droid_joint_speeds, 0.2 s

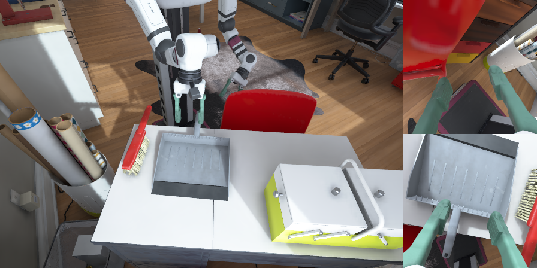R joints 33 -7 92 -15 -111 -141, 509 -207 923, 24 -15 -96, -56 -83 -1, 56. L joints -15 10 74 -109 62 -58, 290 117 726, 28 -72 -63, -44 -68 59, 56. Torso joints 799. Camera 928 -413 1382, -56 34 -76, 49 87 3

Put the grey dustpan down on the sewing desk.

[0.00, -0.01, 0.25, -0.28, 0.02, -0.13, 0.44, 0.00, 0.00, 0.00, 0.00, 0.00, 0.00, 0.44, 0.000]
